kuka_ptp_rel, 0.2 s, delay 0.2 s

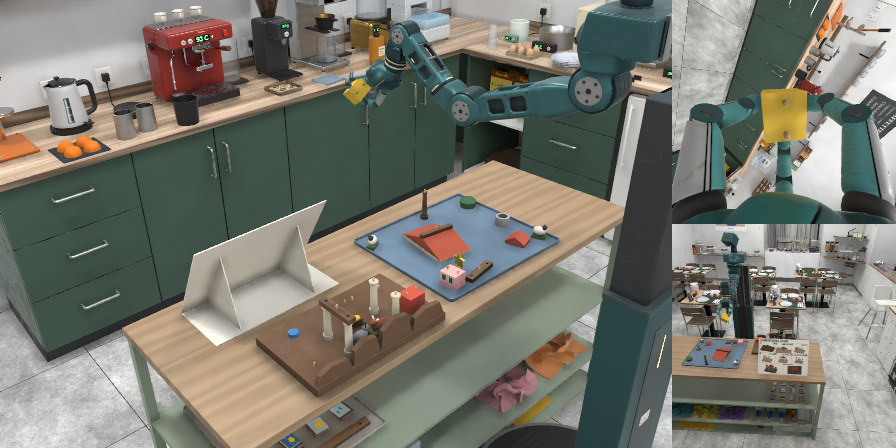R joints -7 64 69 4 -114 6, 775 85 509, 85 9 -51, 52 -4 86, 52, tips 0 -36 152, 30 17 152, -29 17 152. Torso joints 835. Base. Camera -636 1324 1111, 68 -54 -49, -64 -77 -4

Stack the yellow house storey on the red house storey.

PTP_REL {A1 -5.44, A2 -3.12, A3 3.08, A4 -10.25, A5 0.01, A6 -13.25}
GRIP(37.6)
